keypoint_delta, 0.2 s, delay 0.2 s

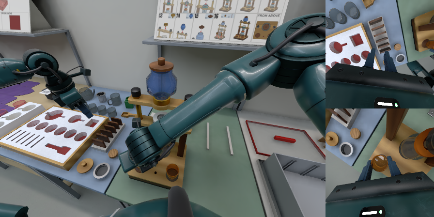R -81 404 217, -21 91 35, 86 0 51, 42. L -295 314 360, 15 98 14, 67 0 -74, 25. Base. Head 6 39. Camera 1276, 0 63 78, 100 0 0

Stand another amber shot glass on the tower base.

R500510501508500504492500494 L500500500 B500500500
